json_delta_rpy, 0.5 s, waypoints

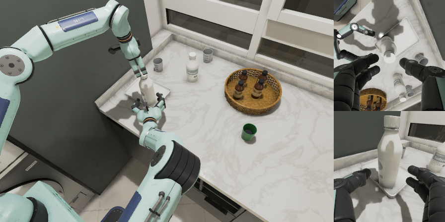R 751 196 116, 68 67 -30, 70 -71 1, 84, tips 0 -54 176, 15 52 178, -15 52 178. L 793 255 279, 15 1 -99, 55 83 9, 47, tips 0 35 177, 15 -34 178, -15 -34 178. Camera 336 -329 934, 41 40 -82, 60 -80 -10

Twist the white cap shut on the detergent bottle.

{"right": {"position": {"x": -43.2, "y": -42.5, "z": 24.4}, "rotation": {"roll": -4.1, "pitch": 4.1, "yaw": 0.2}, "thumb": {"thumb_x": 0.0, "thumb_y": -0.5, "thumb_z": -0.2}, "index": {"index_x": 0.0, "index_y": -0.4, "index_z": 0.0}, "middle": {"middle_x": 0.0, "middle_y": -0.3, "middle_z": 0.0}}, "left": {"position": {"x": -39.9, "y": -1.1, "z": 41.0}, "rotation": {"roll": -0.1, "pitch": -9.1, "yaw": 0.1}, "grip": 0.30, "thumb": {"thumb_x": 0.0, "thumb_y": 0.4, "thumb_z": -0.1}, "index": {"index_x": 0.0, "index_y": -0.4, "index_z": 0.0}, "middle": {"middle_x": 0.0, "middle_y": 0.0, "middle_z": 0.1}}}
